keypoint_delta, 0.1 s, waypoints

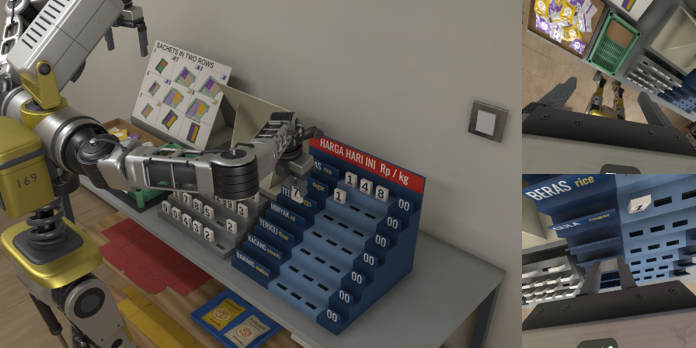R 76 820 1249, 17 97 19, 71 1 -71, 29. L -393 573 1614, 0 100 0, 88 0 -47, 110. Base. Camera 1043, -1 53 85, 100 2 0

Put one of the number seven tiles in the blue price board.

R544487488510501492496499506 L501500500498500498499499502 B499500500
